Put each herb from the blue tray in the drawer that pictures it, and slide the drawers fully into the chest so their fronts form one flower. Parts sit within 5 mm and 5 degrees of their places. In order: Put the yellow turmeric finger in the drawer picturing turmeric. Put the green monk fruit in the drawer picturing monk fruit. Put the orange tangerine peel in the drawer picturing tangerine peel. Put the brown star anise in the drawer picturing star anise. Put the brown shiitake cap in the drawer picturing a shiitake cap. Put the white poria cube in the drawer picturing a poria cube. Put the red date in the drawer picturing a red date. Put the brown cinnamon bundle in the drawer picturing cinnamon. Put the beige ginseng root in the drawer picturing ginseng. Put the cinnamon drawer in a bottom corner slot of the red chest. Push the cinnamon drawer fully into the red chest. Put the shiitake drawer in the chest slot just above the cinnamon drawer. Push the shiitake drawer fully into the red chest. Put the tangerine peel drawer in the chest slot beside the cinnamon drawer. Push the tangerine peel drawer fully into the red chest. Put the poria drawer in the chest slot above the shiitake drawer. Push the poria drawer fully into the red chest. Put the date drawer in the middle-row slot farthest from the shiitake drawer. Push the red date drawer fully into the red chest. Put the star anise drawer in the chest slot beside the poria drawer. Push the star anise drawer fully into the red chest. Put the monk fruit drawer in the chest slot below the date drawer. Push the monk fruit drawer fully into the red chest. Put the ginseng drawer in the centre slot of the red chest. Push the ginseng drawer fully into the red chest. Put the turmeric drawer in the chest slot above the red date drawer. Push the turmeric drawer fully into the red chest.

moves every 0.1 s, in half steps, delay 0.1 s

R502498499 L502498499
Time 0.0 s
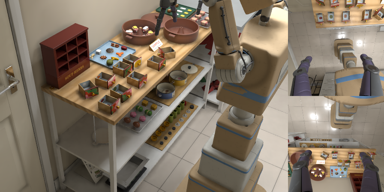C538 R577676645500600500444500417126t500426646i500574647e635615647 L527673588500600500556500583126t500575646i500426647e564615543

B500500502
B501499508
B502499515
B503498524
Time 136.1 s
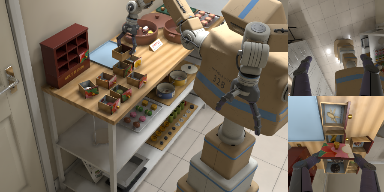C538 R479751666478594475575500434062t500461646i500539647e526650647 L576682454500600500432500574126t500575646i500426647e631624480

R444488454497584503500e494470467
R444488454499584504500e487474463
R446488455499584502500e481480460
R444486454499584502500e474486458
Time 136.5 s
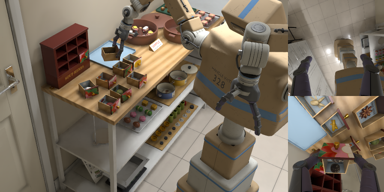C538 R467750657466594492525501403062t500461646i500539646e526644641 L576682454500600500432500574126t500575646i500426647e631624480

R441486456499584504500e462494455
R438488461499580504500
R436490475499566504500
R435492495499546502500
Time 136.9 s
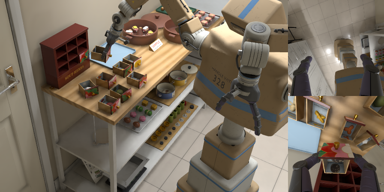C538 R454748649465593512469501405062t500461646i500539646e519642632 L576682454500600500432500574126t500575646i500426647e631624480

R443494512499526502500
R458494520
R477494517
R492494508
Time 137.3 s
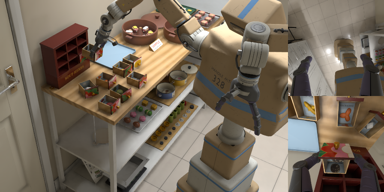C538 R443748652467593517454500411062t500461646i500539647e512647629 L576682454500600500432500574126t500575646i500426647e631624480

hold
hold
hold
R498496506501500502500
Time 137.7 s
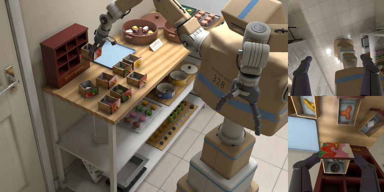C538 R442747652467593517454500411062t500461646i500539646e511648629 L577682454500600500432500574126t500575646i500426647e631624480

R495496513503500505500
R492496514
R493498511
R494500509
